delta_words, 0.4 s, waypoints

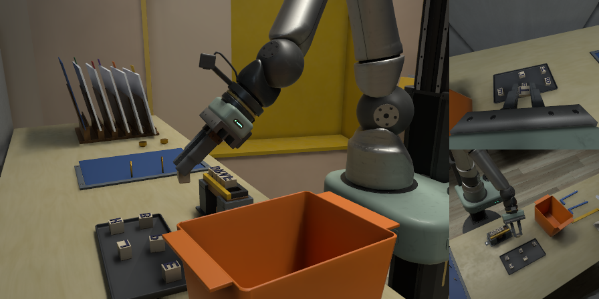R -70 209 634, -70 69 -17, -23 0 97, 23. Camera 360, 0 28 96, 100 2 0

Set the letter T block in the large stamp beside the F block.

R right 25 up 3 away 22 cw 26 close 8
